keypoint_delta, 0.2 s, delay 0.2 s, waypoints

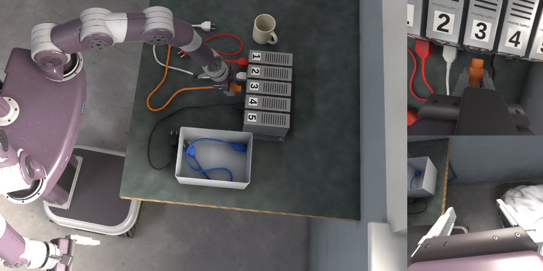R -302 1368 90, 68 73 -6, -2 -7 -100, 94. L 106 1597 716, 36 93 -4, -9 0 -100, 29. Base. Camera 1675, 0 95 32, 100 0 0

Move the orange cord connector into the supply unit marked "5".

R502500500 L495475450501501530496500472 B501500500
